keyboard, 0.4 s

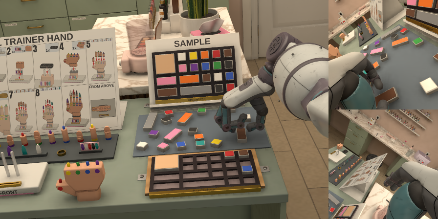R 41 162 1407, 0 100 0, -100 0 -2, 119, tips 21 -14 152, 30 130 154, 6 130 155. L 145 646 1111, 0 100 0, 100 0 -3, 14, tips 24 -34 133, 26 -82 136, 8 -54 93. Camera 628, -4 45 89, 100 10 0

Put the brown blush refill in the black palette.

L> f7 x1
